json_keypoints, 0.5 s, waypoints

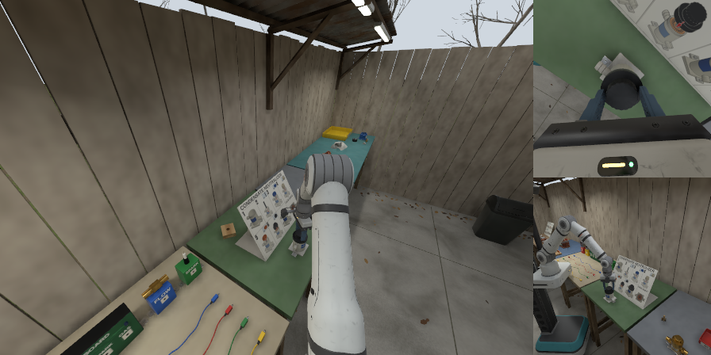R 598 -178 106, 0 0 -100, 100 -1 0, 56. Base. Camera 12 129 795, 84 -20 -51, -23 -97 0
{"arm": {"points": [597.8, -178.1, 225.7, 560.0, -177.9, 105.6, 636.2, -178.5, 105.8]}, "base": [0.0, 0.0, 0.000]}

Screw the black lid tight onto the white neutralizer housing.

{"arm": {"points": [597.7, -178.3, 226.4, 568.3, -172.4, 106.4, 627.6, -184.5, 106.5]}}
